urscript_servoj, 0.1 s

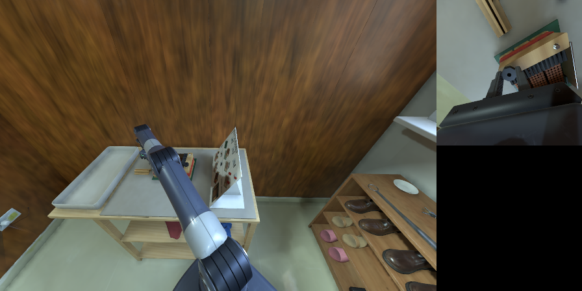R joints 10 77 14 0 88 142, 736 -114 931, 0 0 -100, 47 -88 0, 29. Torso joints 527. Base. Camera 2 90 1566, 54 -58 -61, -73 -68 0
servoj([0.1676, 1.3415, 0.2522, -0.0008, 1.5434, 2.4840])
rq_move(189)
set_torso([0.527])
set_base([0.000, 0.000, 0.0000])

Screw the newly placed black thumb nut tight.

servoj([0.1682, 1.3384, 0.2584, 0.0013, 1.5391, 2.7576])
rq_move(254)
